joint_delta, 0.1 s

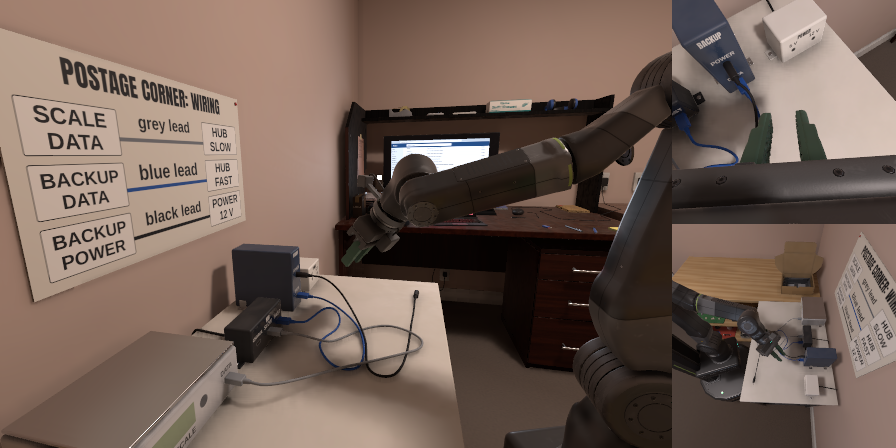R joints 22 6 102 -28 39 43, 441 -284 117, 43 -49 -76, -75 -66 1, 23. Torso joints 180. Camera 551 382 334, -11 -97 -21, -99 12 -2

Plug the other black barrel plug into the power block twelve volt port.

R487498525418528652500
